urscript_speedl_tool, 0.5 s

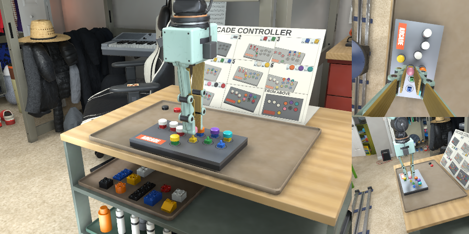R 30 335 822, 0 100 0, 56 0 83, 23. Camera 418, -1 36 93, 100 4 0

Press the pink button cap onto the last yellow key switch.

speedl(in_tool([0.000, 0.000, 0.020, 0.00, 0.00, 0.00]), a=5)
rq_move(255)
